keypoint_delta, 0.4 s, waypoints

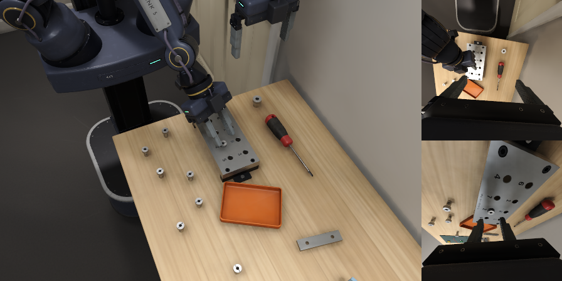R 32 691 507, 42 81 -41, 70 0 72, 36. L 105 480 594, 0 100 0, 89 0 47, 110. Camera 1567, 0 81 58, 100 0 0

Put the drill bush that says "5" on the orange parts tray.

R500522499 L500500500500500500500500500
